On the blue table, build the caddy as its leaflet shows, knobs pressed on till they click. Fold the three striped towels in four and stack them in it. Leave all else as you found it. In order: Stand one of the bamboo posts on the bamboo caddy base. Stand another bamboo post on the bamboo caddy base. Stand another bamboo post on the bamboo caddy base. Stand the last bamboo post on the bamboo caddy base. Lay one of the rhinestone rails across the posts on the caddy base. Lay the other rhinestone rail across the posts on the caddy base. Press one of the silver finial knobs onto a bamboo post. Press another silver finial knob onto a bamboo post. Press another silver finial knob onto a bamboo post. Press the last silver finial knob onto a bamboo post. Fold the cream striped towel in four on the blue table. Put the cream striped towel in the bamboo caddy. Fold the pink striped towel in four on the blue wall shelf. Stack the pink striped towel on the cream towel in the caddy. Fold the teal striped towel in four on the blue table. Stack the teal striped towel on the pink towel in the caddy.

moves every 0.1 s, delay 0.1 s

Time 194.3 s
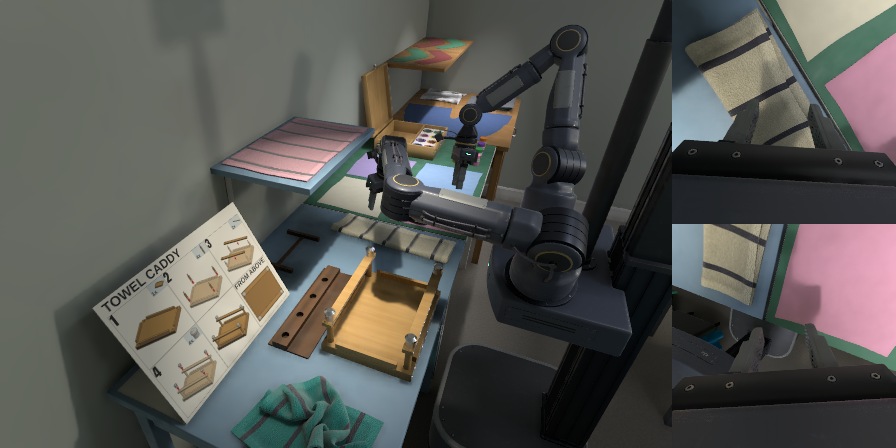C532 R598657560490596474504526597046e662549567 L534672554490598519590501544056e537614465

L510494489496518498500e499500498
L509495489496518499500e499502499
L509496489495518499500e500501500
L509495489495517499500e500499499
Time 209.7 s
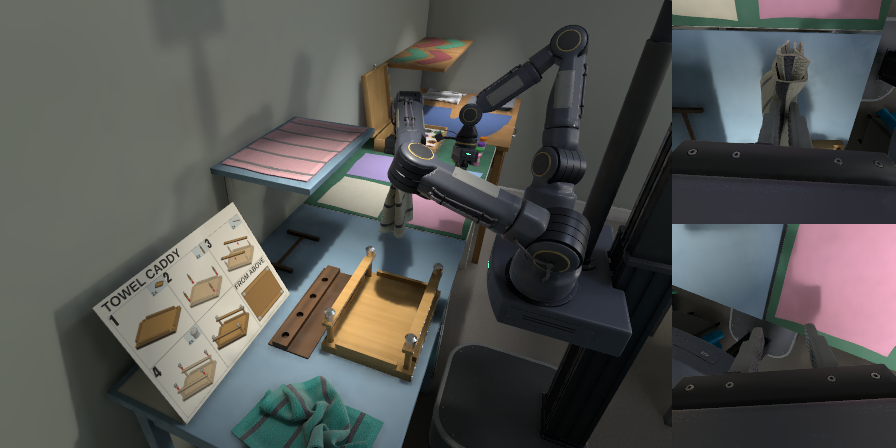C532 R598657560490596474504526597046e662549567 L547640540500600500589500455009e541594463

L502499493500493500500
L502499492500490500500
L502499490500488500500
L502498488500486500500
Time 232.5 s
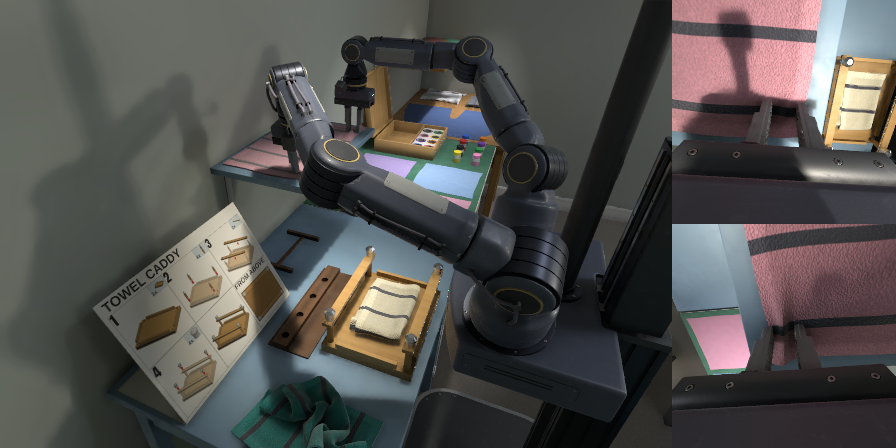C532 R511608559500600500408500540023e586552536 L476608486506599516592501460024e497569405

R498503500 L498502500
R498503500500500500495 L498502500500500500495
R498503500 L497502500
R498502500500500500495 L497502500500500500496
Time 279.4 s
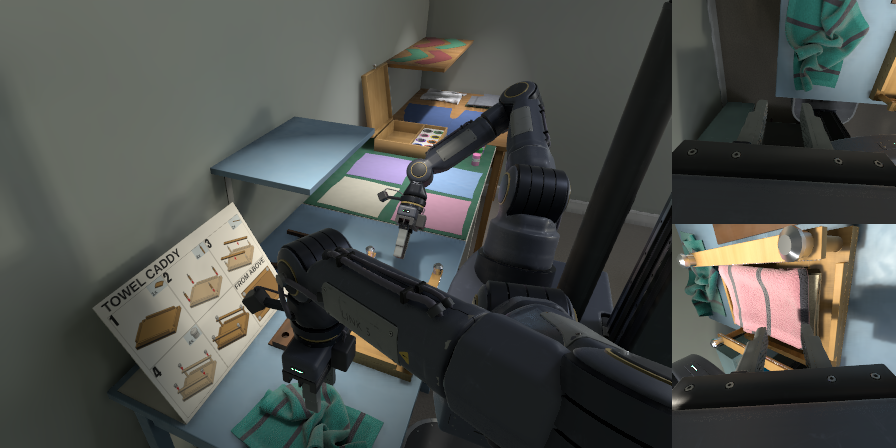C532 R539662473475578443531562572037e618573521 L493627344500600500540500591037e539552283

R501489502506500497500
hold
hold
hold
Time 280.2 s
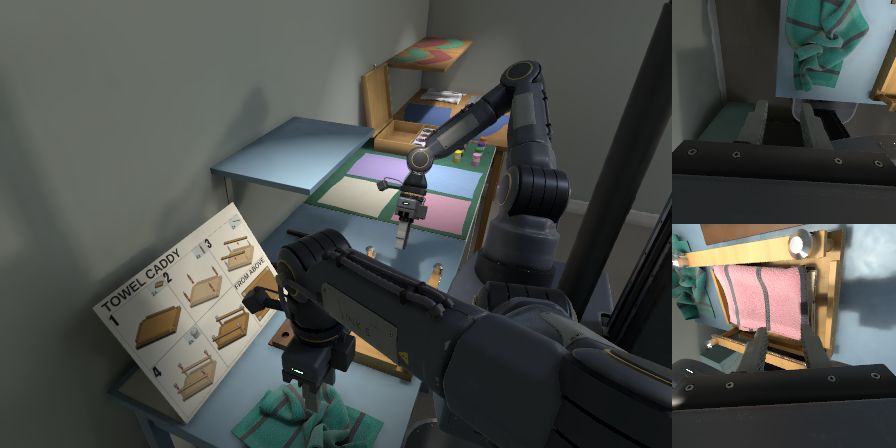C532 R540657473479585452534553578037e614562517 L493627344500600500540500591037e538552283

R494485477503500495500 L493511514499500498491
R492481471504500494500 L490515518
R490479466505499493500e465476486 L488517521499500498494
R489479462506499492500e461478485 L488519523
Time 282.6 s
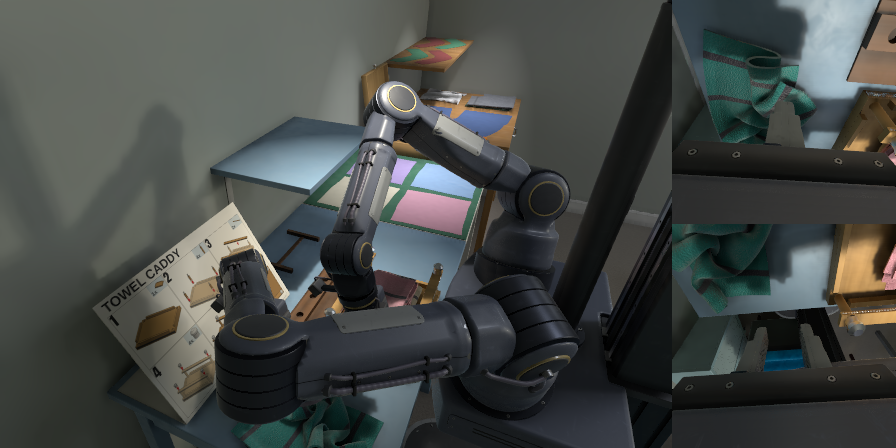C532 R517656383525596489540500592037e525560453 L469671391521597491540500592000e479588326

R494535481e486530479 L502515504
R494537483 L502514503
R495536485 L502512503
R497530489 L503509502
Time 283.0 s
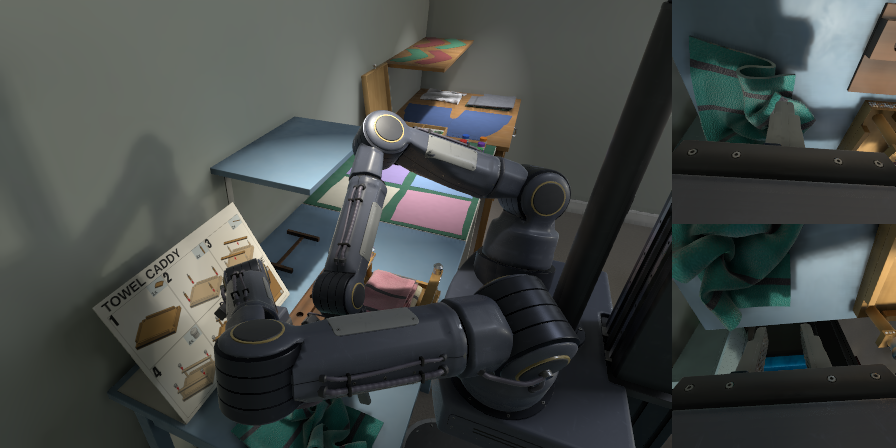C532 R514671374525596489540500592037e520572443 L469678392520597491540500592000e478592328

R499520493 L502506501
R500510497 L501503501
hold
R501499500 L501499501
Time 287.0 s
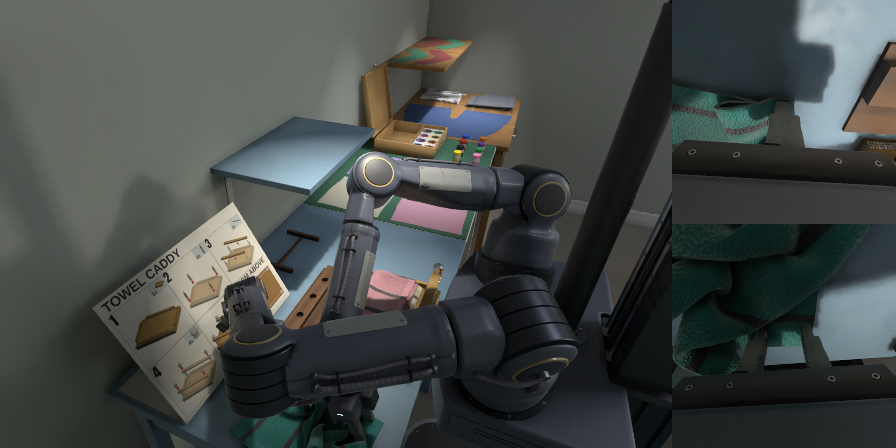C532 R513693370525596489540500592037e516588435 L465693399521597491540500592000e476603338

L493501509
L493501509
L492501509
L492501510
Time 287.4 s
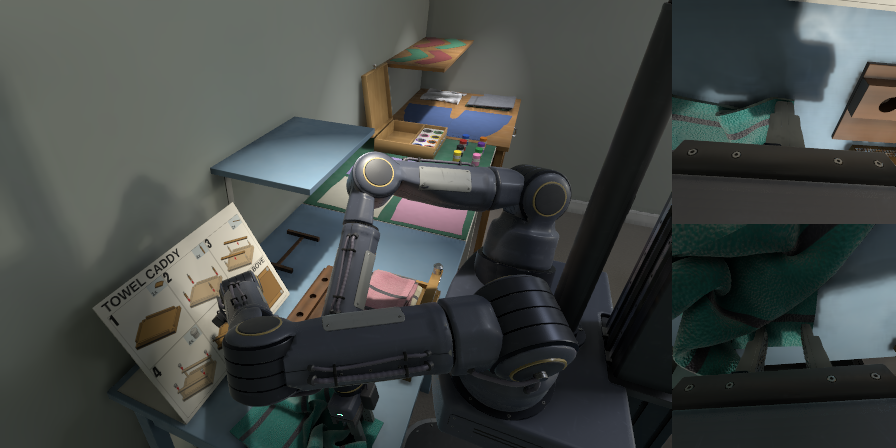C532 R513693370525596489540500592037e516588435 L462693403521597491540500592000e476604342

L492501509
L492501509e500507510
L492501508
L494501507
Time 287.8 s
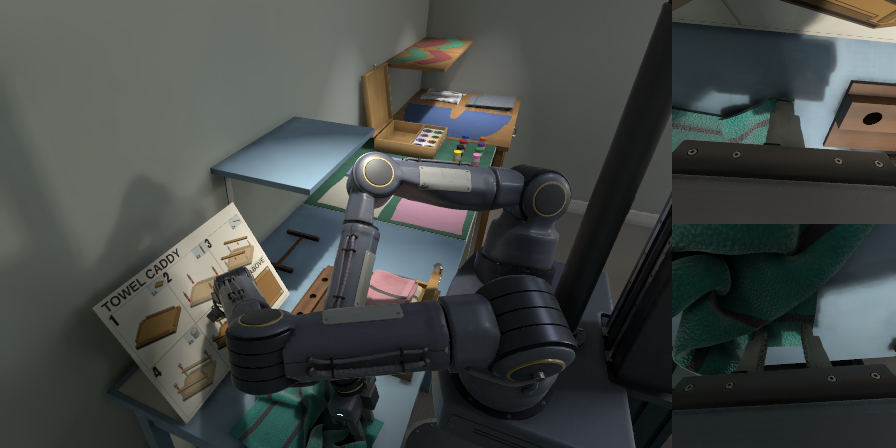C532 R513693370525596489540500592037e516588435 L458693406521597491540500592000e475605346

L495501505
L497501504
hold
hold
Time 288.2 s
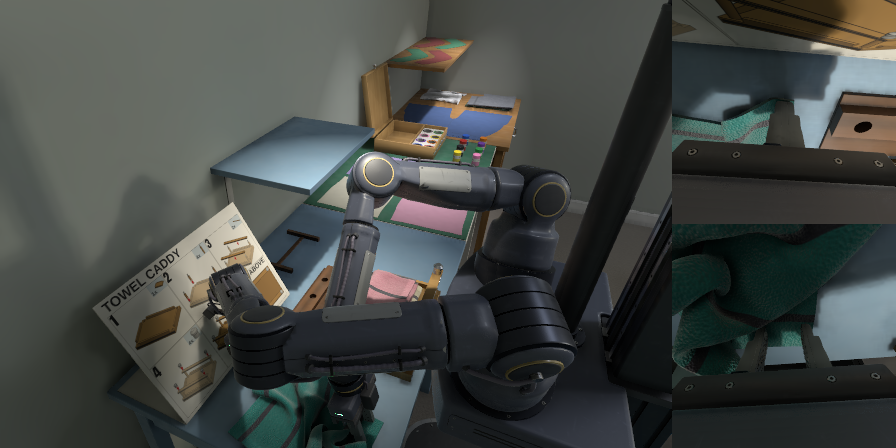C532 R513693370525596489540500592037e516588435 L456693408521597491540500592000e475606349

hold
L501498501
L501495501500500500510
L501491501500500500507
L501488500500500500511
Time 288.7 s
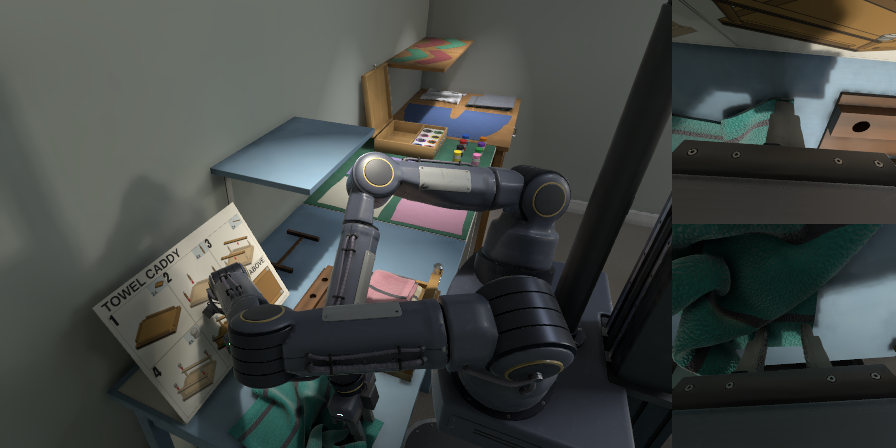C532 R513693370525596489540500592037e516588435 L456692409521597491540500592000e475606349

L502489499501499501500
L503491498501498503518
L504493495502494506500
L506494493503491509524e501491478
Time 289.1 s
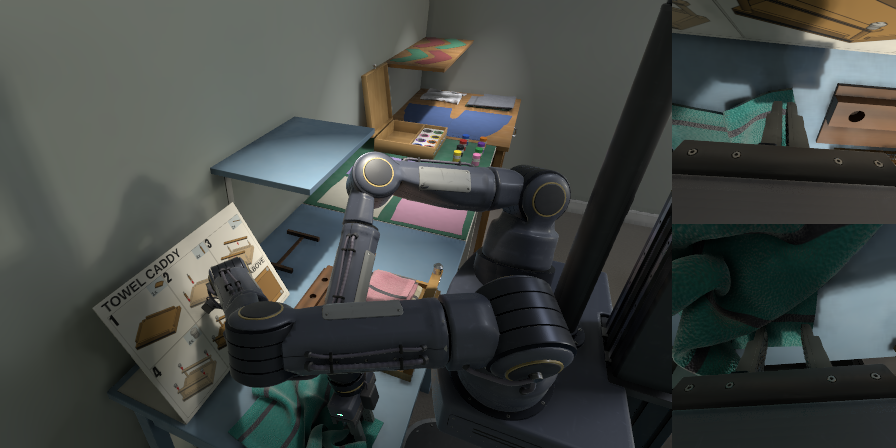C532 R513693370525596489540500592037e516588435 L456688408519598492539500592009e475602347

L507494491504490510500
L508494492504490510504
L507495493502492509500
L505497495501494506500
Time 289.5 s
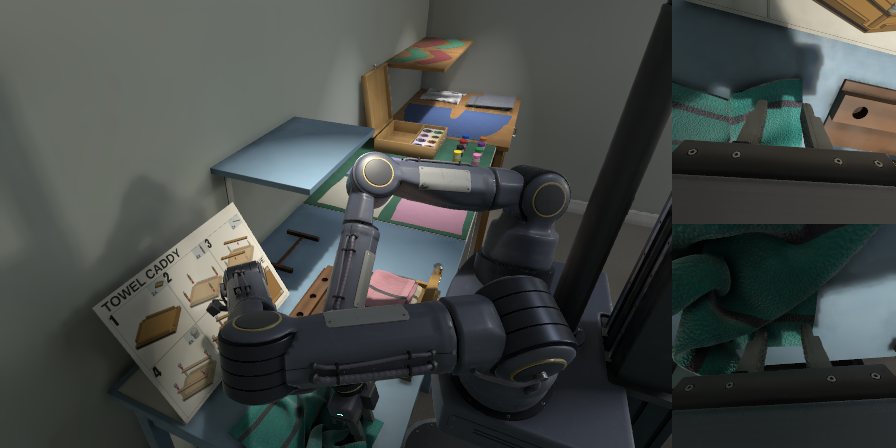C532 R513693370525596489540500592037e516588435 L459686405506600499526500597038e476597337

L503498498501497503500
hold
hold
hold
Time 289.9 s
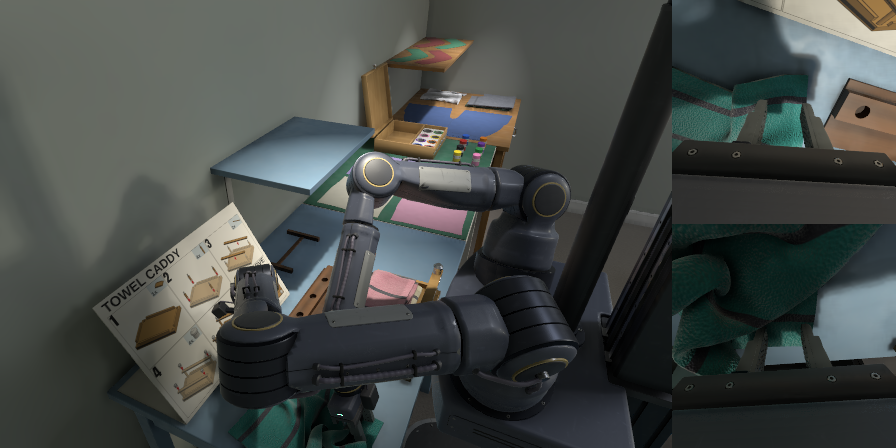C532 R513693370525596489540500592037e516588435 L460685403500600500521500598038e477594334

L500502501500498500500
L500506501500497500500
L500510502500496500500
L501512502500496500500
L501512501500497500500
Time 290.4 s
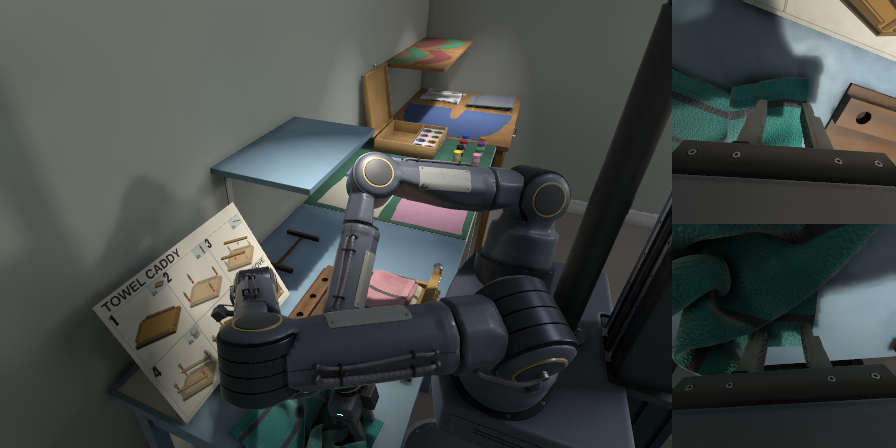C532 R513693370525596489540500592037e516588435 L460688404500600500517500599038e476596335

L500509501500498501500
L501507501
L501506501
L501505500e500507501
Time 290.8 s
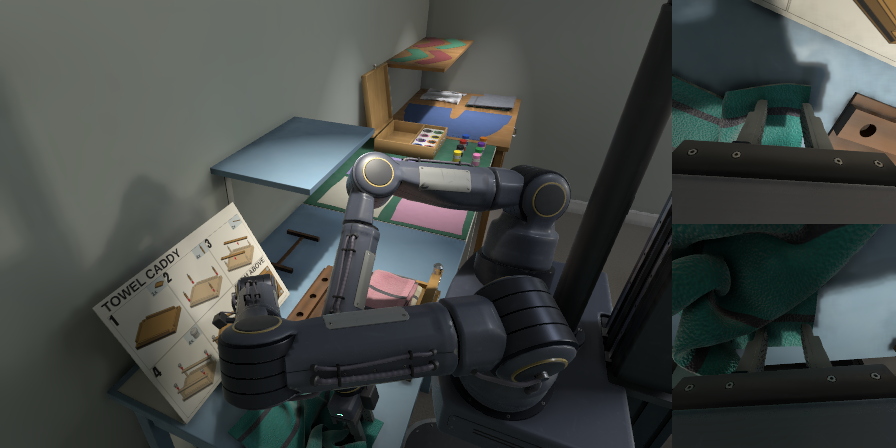C532 R513693370525596489540500592037e516588435 L459692404500600500513500599038e476598336

L501503500e500505500
Le500503500
hold
hold
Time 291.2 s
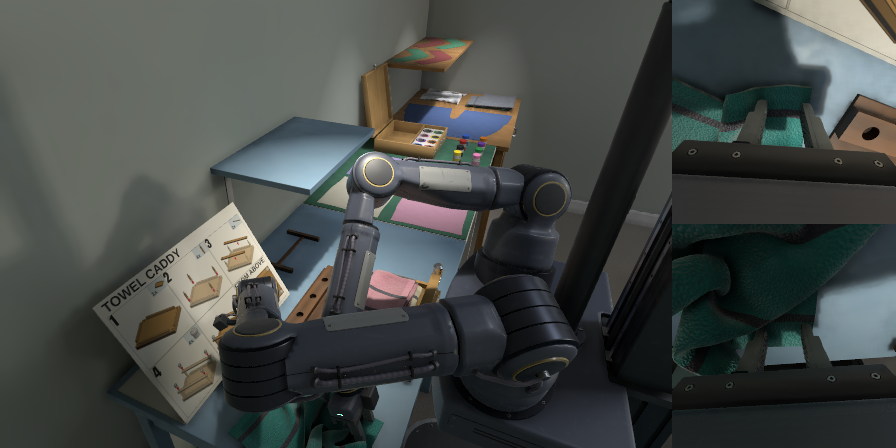C532 R513693370525596489540500592037e516588435 L459693404500600500513500599038e476600336

hold
R501502501500500500496 L501502500500500500496
hold
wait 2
L501502500500500500497
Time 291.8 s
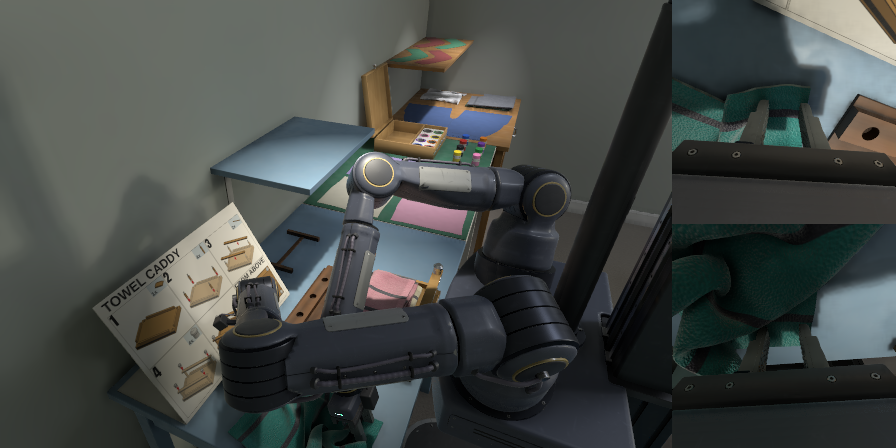C532 R513693370525596489540500592033e516588435 L459693404500600500513500599034e476600336

hold
R501503500500500500495 L501502499500500500497
R501503499 L501502498
R501502498500500500495 L501502497500500500496
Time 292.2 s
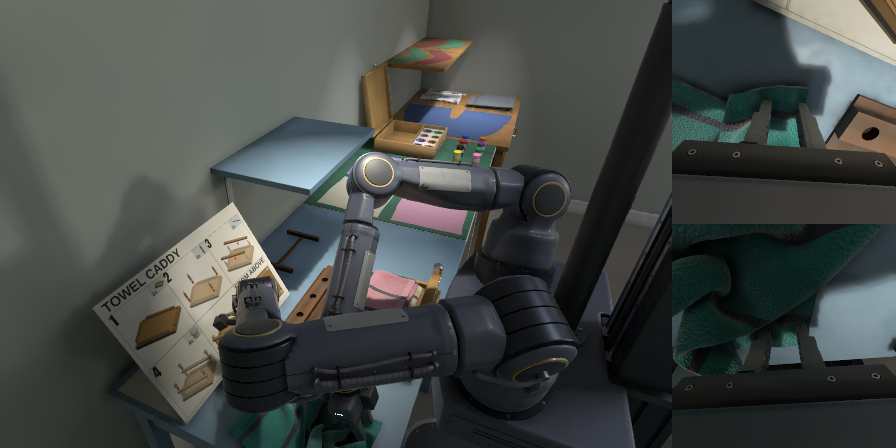C532 R513693370525596489540500592028e516588435 L459693404500600500513500599028e476600336

R500502498 L501502496
R500502498500500500496 L500502496500500500495
R500503497 L500502496
R500502497499500501495 L500502496499500500495
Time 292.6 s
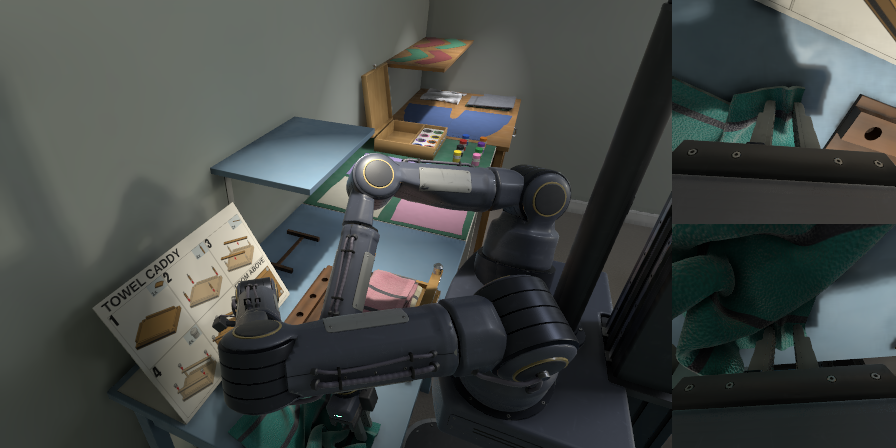C532 R512693370526596489540499592020e516588434 L459693403500600501513499599019e476600335

R500502497 L501502496
R501503498500500500495 L501502496499500500496
R501502497 L501502495
R501502497500499500497 L500502495500500500497
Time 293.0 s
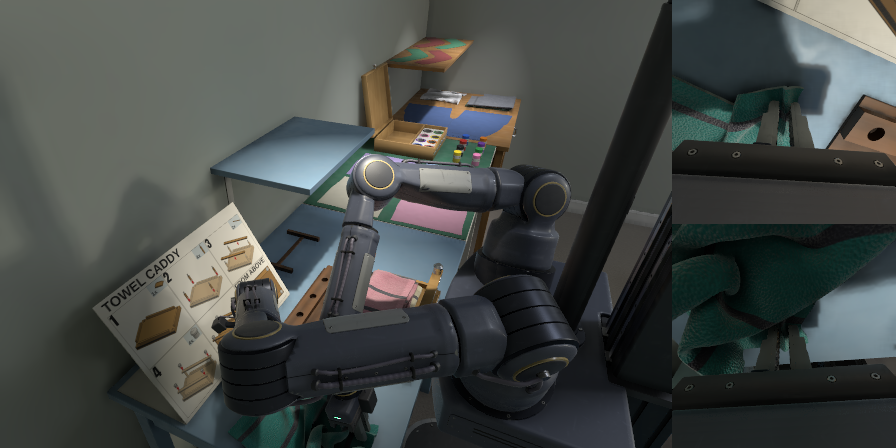C532 R512693368525596489541500591010e517589434 L459693402500600500513500599011e476599335

R500503497 L500502495
R500502497 L501502496
R500502497 L501502496
L501502496
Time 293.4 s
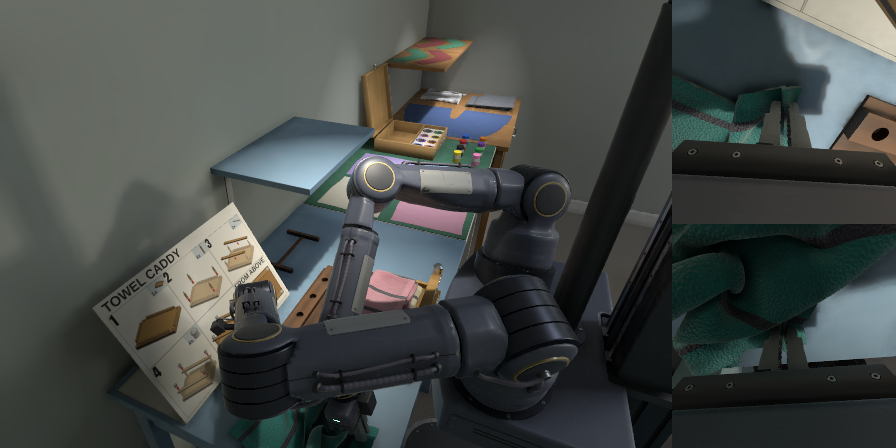C532 R511693367525596489540500592005e517589433 L459693401500600501513499599007e477599334

R501502499
hold
hold
hold
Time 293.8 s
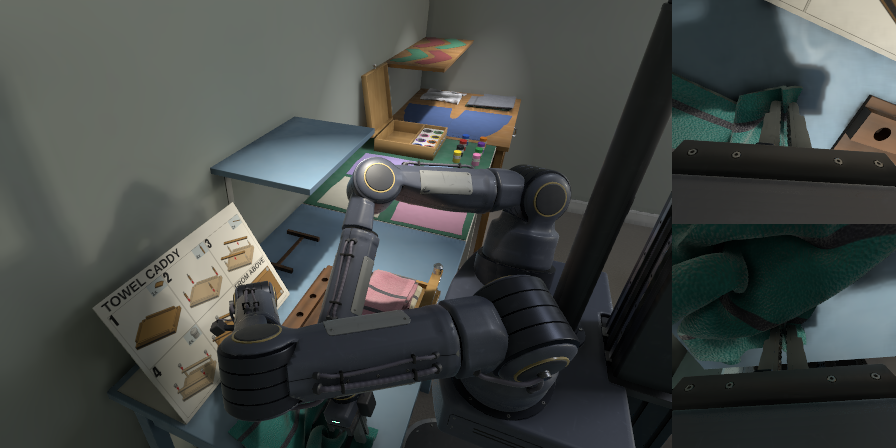C532 R511693367525596489540500592005e517589432 L459693401500600501513499599007e477599333

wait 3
R502499500 L500498498499501500500
R502495500499500501500 L499493499498502500500
R503488500498500501500 L497487500498503501495
R504482501497500501500 L496481502498503501500e500492501
R505480502497500501500 L496479502498504501500
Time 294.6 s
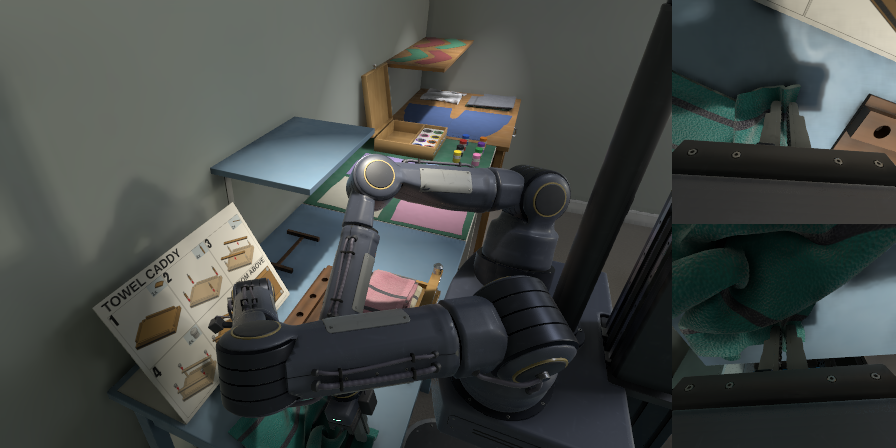C532 R511691367525596488540501592005e517587433 L458691400500600499516501599006e477597334

R504481502498500501500 L496480502498504501500
R503485501 L497484501498503501500
R502490501499500500500 L498488501498502501500
R502494501499500500500
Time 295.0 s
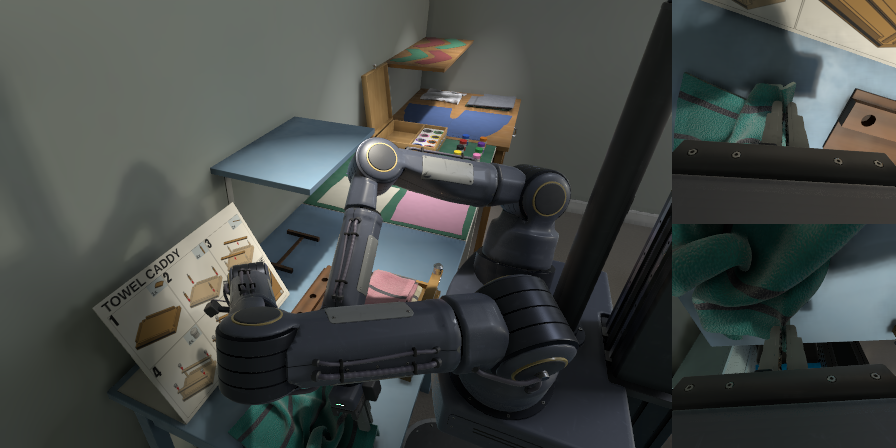C532 R513683367523596485540504592005e518581437 L456683401498600496521504598004e477592335

hold
L501499500500501500500
hold
hold
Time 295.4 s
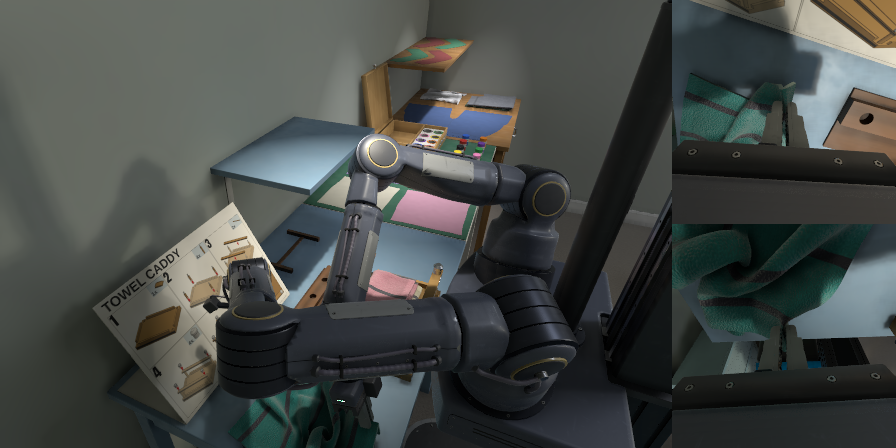C532 R513682368524596485540505592005e518580438 L456681401498600495522505597004e477591335

hold
R502497501499500501500 L500496501499501500500
R503493502498500501500 L499493502498502501500
R504487503497500502500 L497487503497503501500
R506482503496500502500e503489515 L496482503496503501500
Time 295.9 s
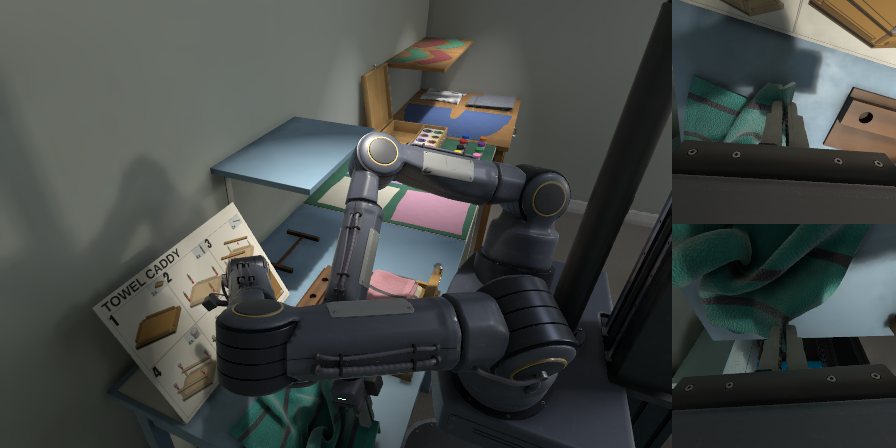C532 R513680368523596483540506591005e518578439 L455680401497600494523506597004e477590336

R508477504495500502500e504486519 L495477504495504502500
R509475506495500502500e506483520 L494475505494505502500
R509474506495500502500e507482519 L494474506494505502500
R508474505495500502500e508483520 L495473506494505502500
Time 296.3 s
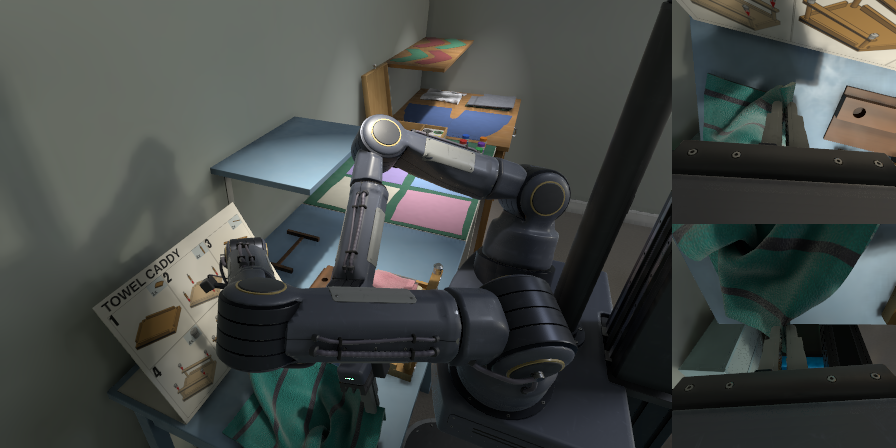C532 R516672370520595477540514591005e520572446 L452671403495599488528513595004e477585340

R507475505495500502500e508485519 L496474505495504502500
R507476505495500502500e509486519 L496476505495503502500
R507476507496500502500e509487519 L497476505495503502500
R507475507496500502500e510486519 L499475506495503502500
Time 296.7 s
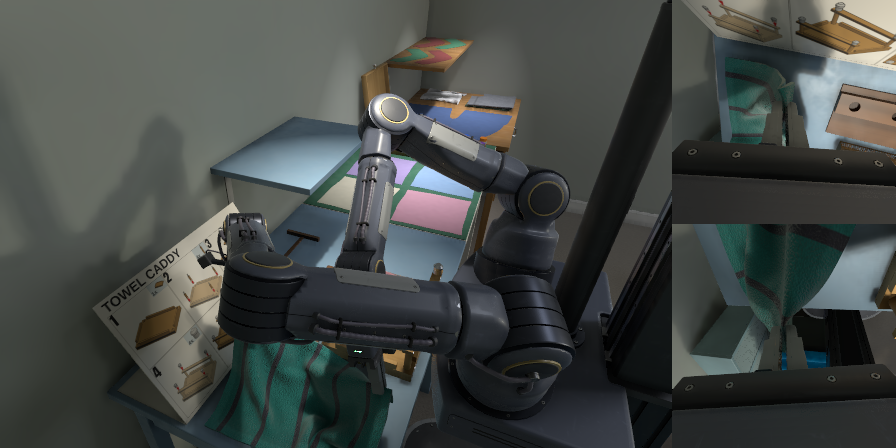C532 R518661372517594470539522589005e524564454 L450661405492598481533521592004e477579345

R507474507496500502500 L500473506495502501500
R507474507496500501500 L500473506495502501500e503491512
R506474507496500501495 L500474507495503502500e503492512
R506475507496500502500 L500475507496502502500
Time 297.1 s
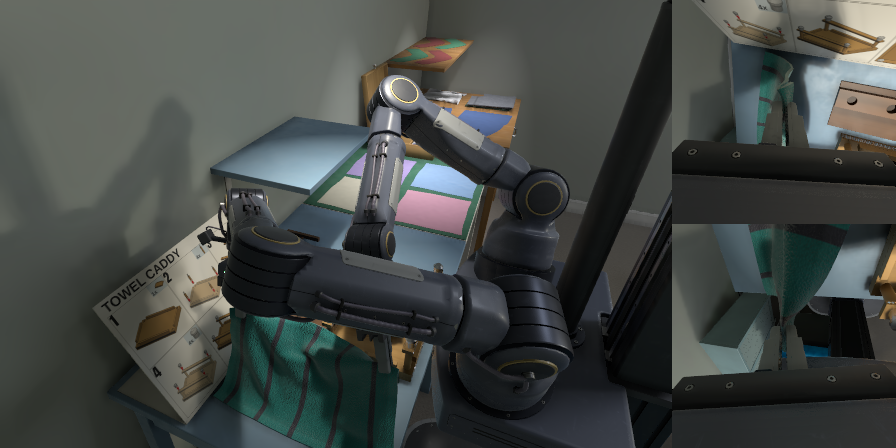C532 R521650375514592465539528588005e529558462 L449649407489596475536528589004e479574350

R505477506497500502500 L500477506496502501500
R505481505497500501500 L501481505496502501500
R504487504 L501487504
R502491502498500501500 L500491503
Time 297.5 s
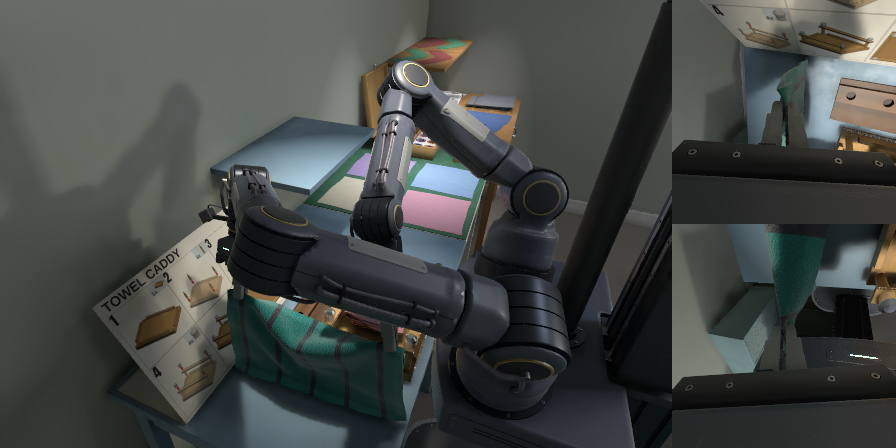C532 R523640377512591460538533586003e534553468 L449640410486594470538533586004e480570355

L501495501499500500500
hold
R502500500
hold
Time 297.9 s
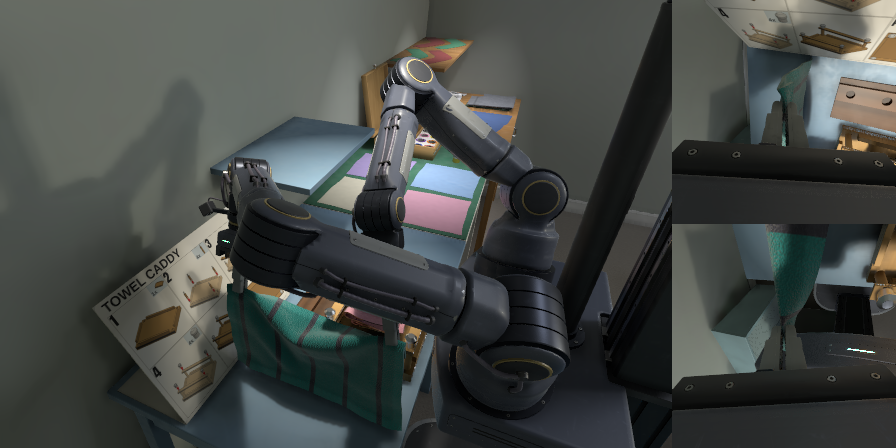C532 R523638378512590459538534586003e535552470 L449638411486594469538534586004e481569356

hold
hold
hold
R501499500
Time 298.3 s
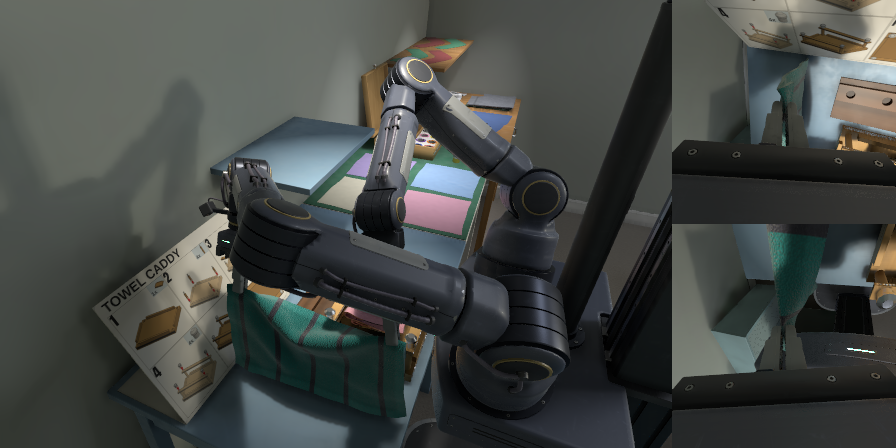C532 R523638378512590459538534586003e535552470 L449638411486594469538534586004e481569356

hold
hold
hold
hold
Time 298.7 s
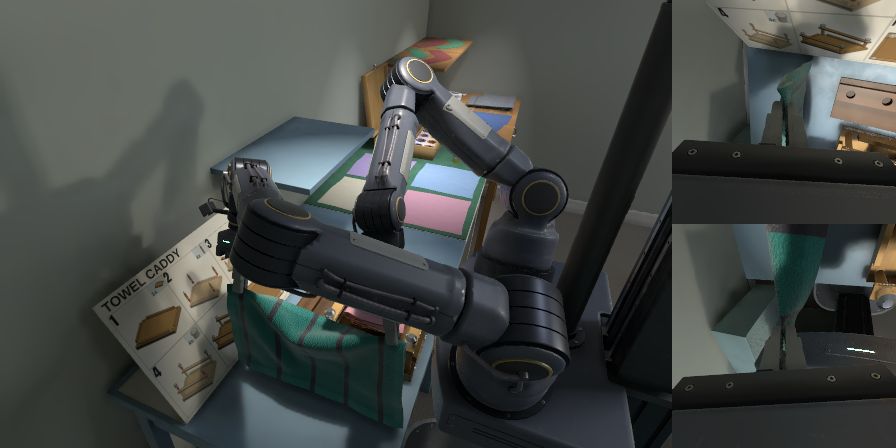C532 R523638378512590459538534586003e535552470 L449638411486594469538534586004e481569356

hold
hold
hold
hold
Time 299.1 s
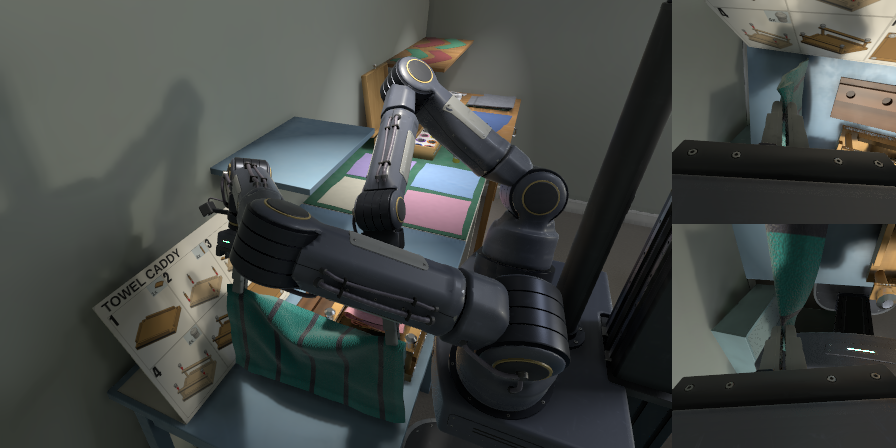C532 R523638378512590459538534586003e535552470 L449638411486594469538534586004e481569356

hold
hold
hold
hold
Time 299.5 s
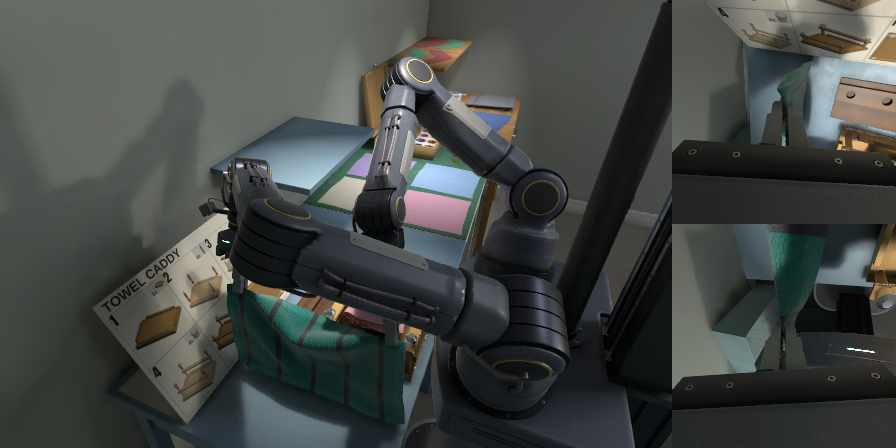C532 R523638378512590459538534586003e535552470 L449638411486594469538534586004e481569356

hold
hold
hold
hold
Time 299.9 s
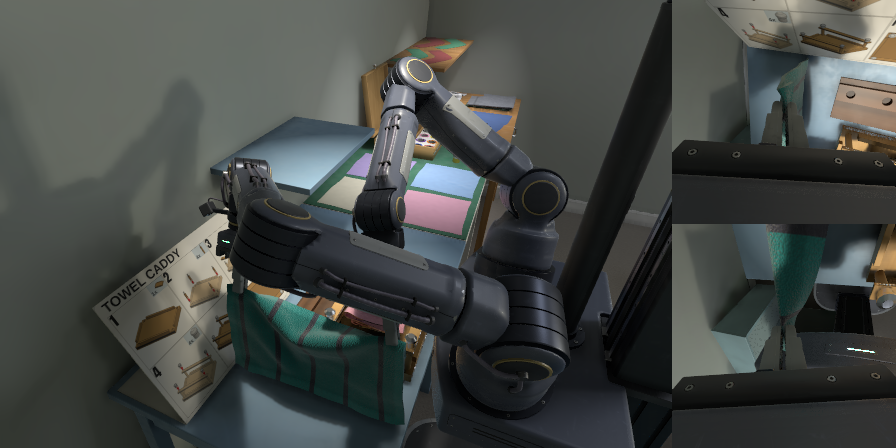C532 R523638378512590459538534586003e535552470 L449638411486594469538534586004e481569356

hold
hold
hold
hold
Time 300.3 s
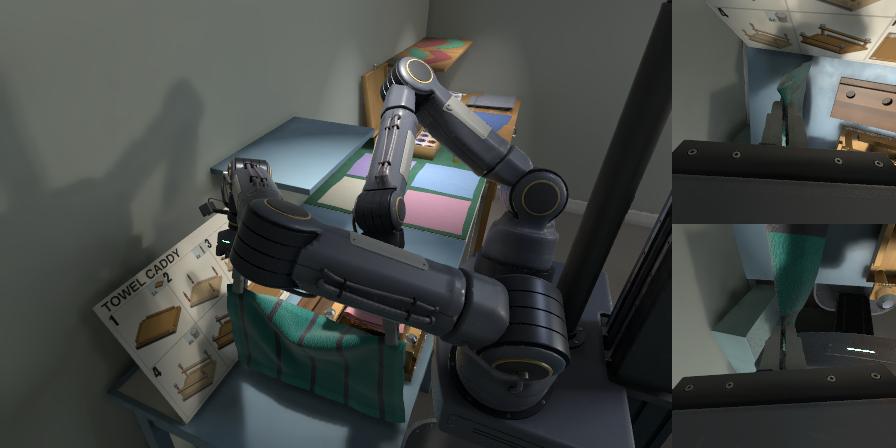C532 R523638378512590459538534586003e535552470 L449638411486594469538534586004e481569356

hold
hold
hold
hold
